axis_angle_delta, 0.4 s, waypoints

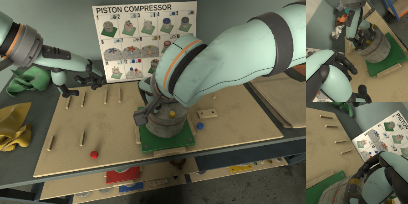R 430 5 162, -1 0 -100, 88 47 -1, 5, tips 14 26 90, 15 51 91, 5 36 55. L 426 145 223, 0 0 -100, -44 90 0, 15, tips 14 -20 91, 14 -58 91, 5 -37 62. Base. Head -1 37. Camera 206 1 459, 63 -1 -78, -2 -100 1

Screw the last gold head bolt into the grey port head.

right position: 0.1 0.1 0.0; rotation: 0.00 0.00 1.00 46.7; gripper: 0.3; thumb: 0.0 -0.1 0.0; index: 0.0 -0.4 0.0; middle: 0.0 0.0 0.8
left position: 0.0 -0.1 0.0; rotation: 0.99 0.11 -0.06 0.1; gripper: 1.5; thumb: 0.0 0.0 0.0; index: 0.0 0.0 0.0; middle: 0.0 0.0 0.0
base: 0.0 0.0 0.0
